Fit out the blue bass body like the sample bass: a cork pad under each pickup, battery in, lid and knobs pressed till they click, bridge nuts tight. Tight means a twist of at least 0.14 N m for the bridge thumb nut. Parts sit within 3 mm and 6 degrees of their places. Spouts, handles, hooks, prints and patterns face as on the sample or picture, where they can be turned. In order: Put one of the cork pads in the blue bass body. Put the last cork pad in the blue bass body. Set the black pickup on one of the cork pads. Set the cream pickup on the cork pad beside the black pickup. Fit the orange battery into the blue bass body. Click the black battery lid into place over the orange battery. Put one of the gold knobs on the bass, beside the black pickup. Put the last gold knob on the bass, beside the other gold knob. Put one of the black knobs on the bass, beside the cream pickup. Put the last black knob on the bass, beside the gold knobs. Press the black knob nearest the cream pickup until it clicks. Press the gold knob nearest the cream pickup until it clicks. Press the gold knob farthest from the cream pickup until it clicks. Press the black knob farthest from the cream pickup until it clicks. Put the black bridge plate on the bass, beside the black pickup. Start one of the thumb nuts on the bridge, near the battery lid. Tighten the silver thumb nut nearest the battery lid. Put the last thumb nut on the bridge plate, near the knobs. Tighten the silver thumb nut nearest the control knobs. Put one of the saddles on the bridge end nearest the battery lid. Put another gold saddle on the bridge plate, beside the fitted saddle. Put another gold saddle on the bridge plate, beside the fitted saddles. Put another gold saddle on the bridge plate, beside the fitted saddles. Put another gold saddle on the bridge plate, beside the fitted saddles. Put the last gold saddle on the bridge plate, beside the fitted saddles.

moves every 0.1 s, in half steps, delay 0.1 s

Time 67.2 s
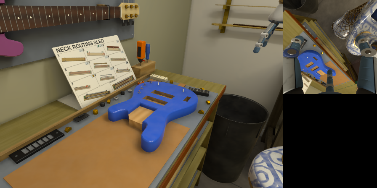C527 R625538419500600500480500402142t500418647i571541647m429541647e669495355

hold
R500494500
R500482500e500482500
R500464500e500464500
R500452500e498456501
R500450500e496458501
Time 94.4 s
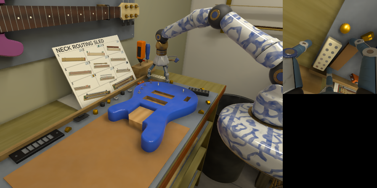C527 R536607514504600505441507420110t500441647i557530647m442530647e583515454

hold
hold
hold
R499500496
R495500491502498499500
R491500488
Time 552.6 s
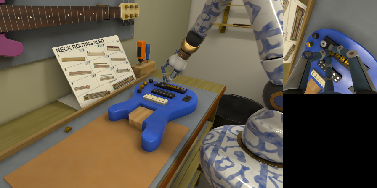C527 R536589466461588527573547451011t500492643i516504646m485504646e569480389

R500500500
hold
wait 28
R502502499497500510500
R504504501496502518500
R505504502495502523500
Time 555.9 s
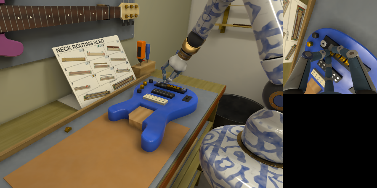C527 R536590466457587526571550450011t500492643i516504646m485504646e570481390

R504502501495500523500
R504504501498500524500
R504504501497500522500
R503504501497500514500
R500506500
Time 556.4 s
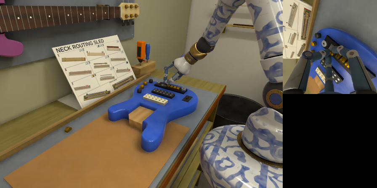C527 R536590466441577524559562448011t500492643i516504646m485504646e577483396

R499506498
R501506497
R504504499
R506502500
R506500500498500494500
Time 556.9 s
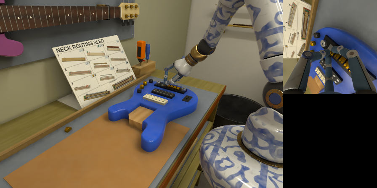C527 R537592466440576523558562448011t500492643i516504646m485504646e577483397

R504500501494500489500
R501500504491498486500
R498500505488498483500
R495500504487498477500
R492500503490498472500
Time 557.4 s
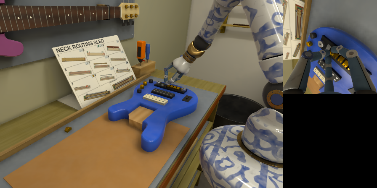C527 R537592466449585516566550444011t500492643i515503646m484504646e574484397

R492500503494498470500
R492500501497498474500
R494502500505500485500
R497502497513500495500
R498502494519500500500
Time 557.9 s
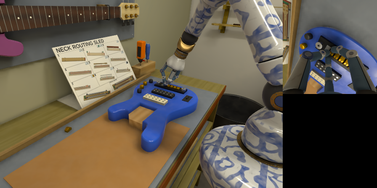C527 R536593466467593514575535444011t500492643i515503646m484504646e564486394

R498502494520500501500
R499502496
hold
hold
hold
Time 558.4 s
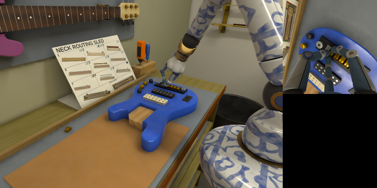C527 R536594466467591524575541448011t500492643i515503646m484503646e566483391

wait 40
Rt500499500i490498495m510498495
Rt500493502i496502498m504502498
Rt500485503i504506500m495506500
Rt500483504i508509501m491509501
Ri509509501m491510501
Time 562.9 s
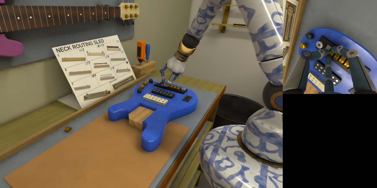C527 R536594466467591524575541448016t500485644i516505646m484505645e566483391

Rt500494501i507508501
Ri505507501m495507502
Ri504506501m496506502
Ri504506501m496506502
R499502498m495506502
R499500498i503505502m495507503
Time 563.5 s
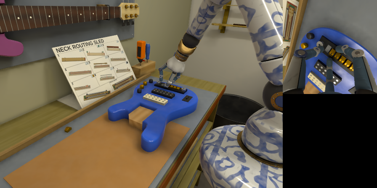C527 R536593466467591524575541448036t500473647i523513646m478512645e566483391

R502496499
R500490500
R497482497
R486478490i499498500m499501500
R468478477503498501500i498497499m502497499
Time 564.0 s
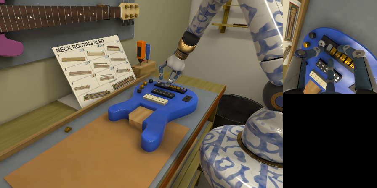C527 R535590465467591524575541448044t500473647i526517647m474518648e566482389

R449484463i498497499m503496499
R430488447500498500500i498498499
R416492437500496500500
R408496433501496502500
R407498431
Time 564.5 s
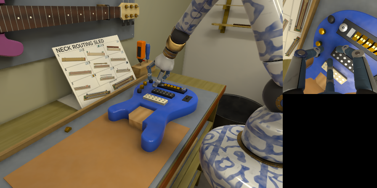C527 R517587452466591524576542450039t500473647i524514646m476514647e563479380

R407498431501496502500
R405500430501496504500
R405500430501496504500
R407500430501496502500
R407500430501496502500
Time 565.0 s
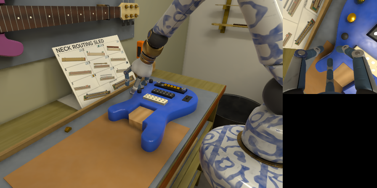C527 R492587434463590523577543453039t500473647i524514646m476514647e554480369

R407500430501494504500
R407498431
R405498430501496504500
R405500430501496504500
R407502431501496502500
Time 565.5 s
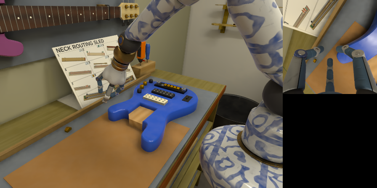C527 R468587416461589523578545456039t500473647i524514646m476514647e542485357

R409504431501496502500e454542449
R410508433501496504500e451552441
R413518436e449562442
R424526442e454562455
R443536459501498502500e465552472
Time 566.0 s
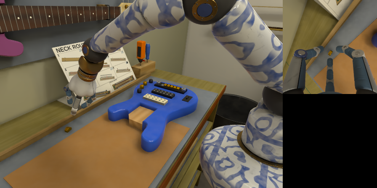C527 R441590396460589522578546458039t500473647i524514646m476514647e529498342

R463540475e474542482
R483534487e483530487
R494526496e491518493
R500518500e496510499
R501514502e496506501
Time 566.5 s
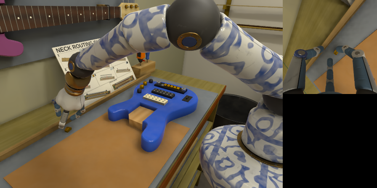C527 R434598391459589522579546459039t500473647i524514646m476514647e522509337

R501510502
R503506501
hold
R500500500
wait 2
R501500497500494500500
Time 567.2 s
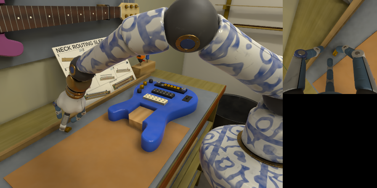C527 R434601391459588522578547459039t500473647i524514646m476514647e521510337

R503502497500488500500
R501504497500488500500
R501504497498490501500
R502502499
R502500499500498500500
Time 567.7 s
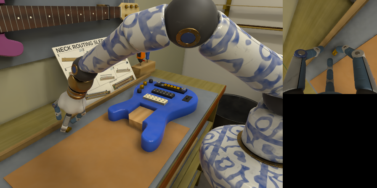C527 R434602390457588518581547465039t500473647i524514646m476514647e522509340

hold
hold
R501500502
R501504502
R500508500
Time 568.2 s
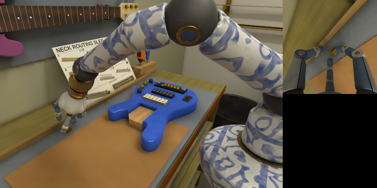C527 R434602390457588518582547466039t500473647i524514646m476514647e522508340

R500508500
R501508502
R503510501
R502510499
R499506498
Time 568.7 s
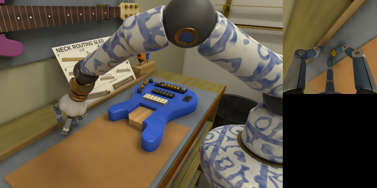C527 R434604391457588518582547466039t500473647i524514646m476514647e521509341

R500504500
hold
R500502500
R500504500
R500504500
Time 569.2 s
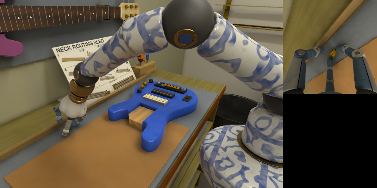C527 R434606390457588518582547466039t500473647i524514646m476514647e521510341

R500504500
R500500500
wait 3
Rm500500499
hold
R501498502
R501494502
R500494500
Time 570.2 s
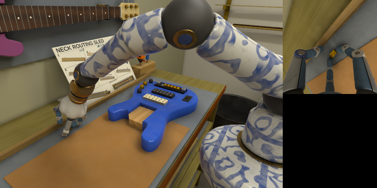C527 R434606390457588518582547466038t500473647i524514646m477514646e521510341

Rm500500501
hold
hold
Rt500504500i497498500m503498500
Rt500510500i492495500m508495500
Rt500512500i490494500m511494500
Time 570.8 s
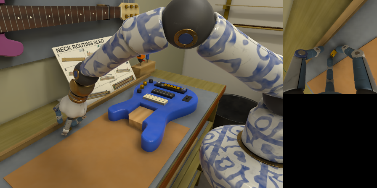C527 R434605390457588518582547466035t500475647i522513646m478513647e521510341

Rt500512500i490494500m511494500
Rt500502499i498498499m503498498
Rt500504498i493496497m507496496
Rt500506496i489495494m511495493
Ri488494494m512494494
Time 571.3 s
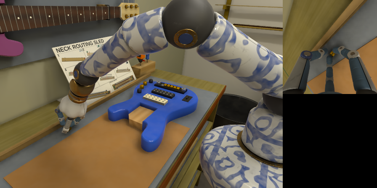C527 R434605390457588518582547466016t500486645i516508647m485507646e521510341

hold
Rm512497495
hold
hold
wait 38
R500496500
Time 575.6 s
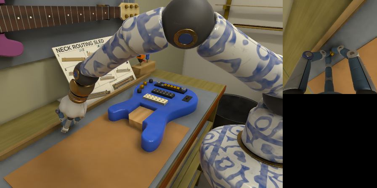C527 R434605390457588518582547466011t500492643i516505646m485503646e521510341

R500492500
R500486500
R502480499
R505468502
R510450509
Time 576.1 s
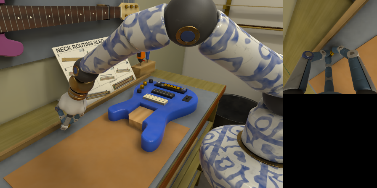C527 R435602390457588518582547466011t500492643i516505646m485503646e522508340

R524438519500502500500
R547438536500504500500
R566446555500504500500
R581462566500506500500
R590478572499506498500
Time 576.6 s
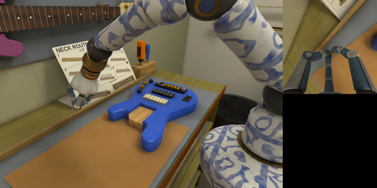C527 R446587400456588519580548464011t500492643i516505646m485503646e530497343

R594490572499506498500
R595498574499506498500
R593500575499508498500
R593500575499508498500
R593500575501506497500
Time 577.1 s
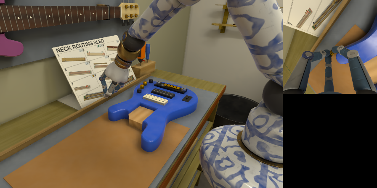C527 R469585418458588521578547460011t500492643i516505646m485503646e542485354

R593500575502506499500
R592500573500506500500
R594500572499508498500
R594500572499508498500
R592500573500506500500
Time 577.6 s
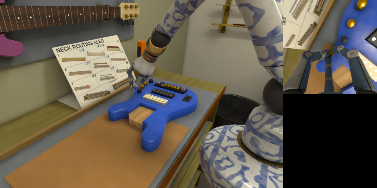C527 R497585440460588524576547454011t500492643i516505646m485503646e552480367

R593500575500506500500
R592500573e514506540
R588502568499504498500
R580502563
R568504554
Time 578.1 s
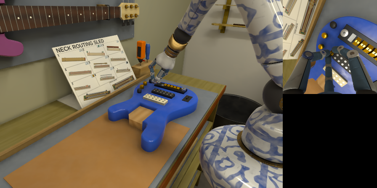C527 R522585459461588526573547451011t500492643i516505646m485503646e557481378

R551506541502502499500
R533506526
R518508515
R508512505500500500500
R501514502
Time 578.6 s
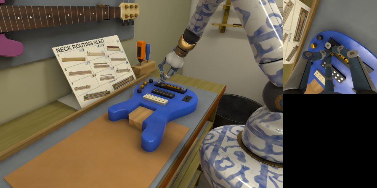C527 R533587468461588526573547451011t500492643i516505646m485503646e560483386

R500510500
R500506500
hold
hold
hold
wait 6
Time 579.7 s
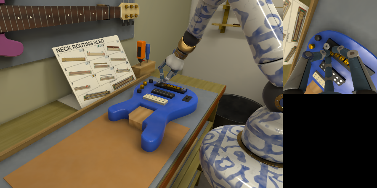C527 R532589468461588526573547451011t500492643i516505646m485503646e559484387

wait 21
R502502499500498513500
R504506499499494526500
R505506502501494532500
R503504503503494531500
R503506501501496521500
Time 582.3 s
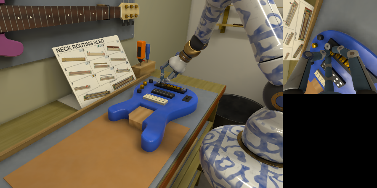C527 R533590468447581525567558453011t500492643i516505646m485503646e564484392

R502506499
R500506500
R502506499
R506504498
R506502498
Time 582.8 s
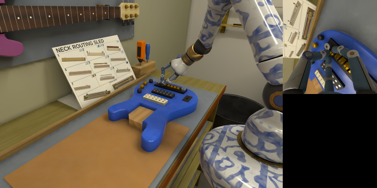C527 R533592468440576525562564455011t500492643i516505646m485503646e566486396

R504500501496500495500
R505500502494500489500
R501498504491498486500
R497498503487498481500
R495500504487498475500
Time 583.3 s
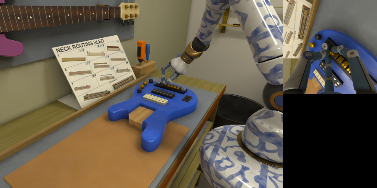C527 R534592468444580521566558452010t500492643i517504646m485503646e565486396

R492500503490498472500
R492500503494498472500
R492500501498498475500
R493502498507498485500
R497504497514500493500
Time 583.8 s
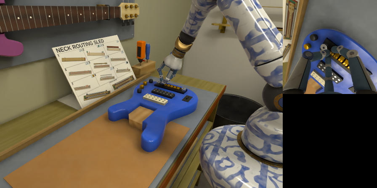C527 R533593468465593513578536450010t500492643i516504646m485503646e556489393

R498502494517500500500
R498502494518500502500
R499502496511500502500
hold
hold
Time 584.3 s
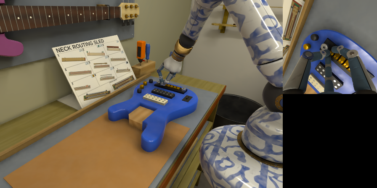C527 R532593468467591525579542455010t500492643i516504646m485502646e557486389

hold
hold
hold
hold
hold
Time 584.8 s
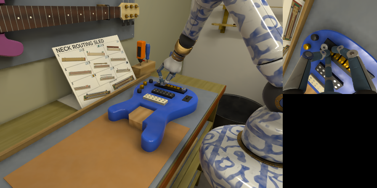C527 R532593468467591525579542455010t500492643i516504646m485502646e557486389

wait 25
Ri488497495m510498495
Rt500496501i493500496m506501497
Rt500486503i502505499m496506500
Rt500479504i509509500m488510501
Rt500482503i510510501m487511502
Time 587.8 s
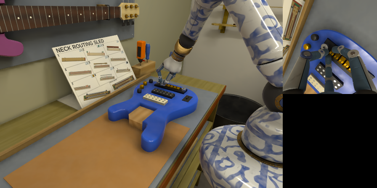C527 R532594468466591525579542455017t500484645i517507645m485505645e557486389

Ri509508501m490509501
Ri504504501m492509502
Rm493509502
Ri502502501m493509502
R502502499
Rm493509503
R500498500m493509503
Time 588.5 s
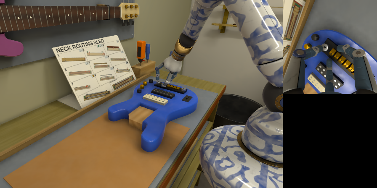C527 R532593468466591525579542455043t500470647i526515647m475513645e557486388

R500494500m493509503
R500488500i499500500m494508503
R500480500m499501501
R500462500499500498500m504496499
R501446497496500495500m505494499
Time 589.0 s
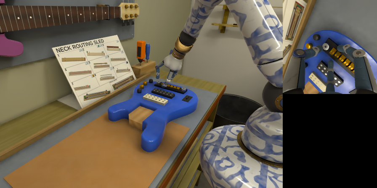C527 R532591468466591525579542455050t500470647i527516647m469521648e557485387

R505430485491500488500m504495499
R511418471484500480500
R524422449480500473500m501499499
R535432432478500470500
R537448431479500471500
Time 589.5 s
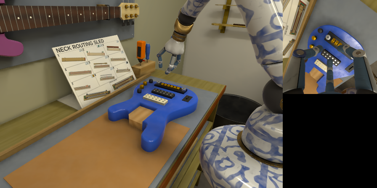C527 R535572461479597515584526451045t500470647i526516647m474515647e558480377

R530462442480500475500
R521476458485500482500
R514484469489500487500
R508490482493500492500
hold
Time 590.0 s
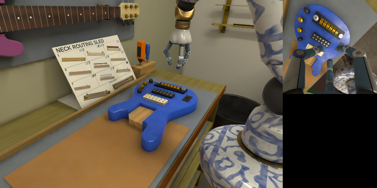C527 R543562446498600501586502449044t500470647i526516647m474515646e560477369

hold
hold
hold
hold
hold
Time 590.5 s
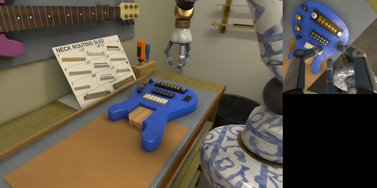C527 R544562446500600500586500449044t500470647i526516647m474515646e560477369

hold
hold
hold
hold
hold
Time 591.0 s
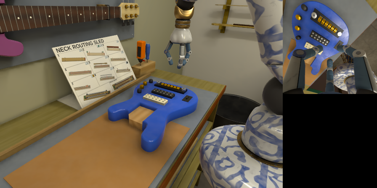C527 R544562446500600500586500449044t500470647i526516647m474515646e560477369

done
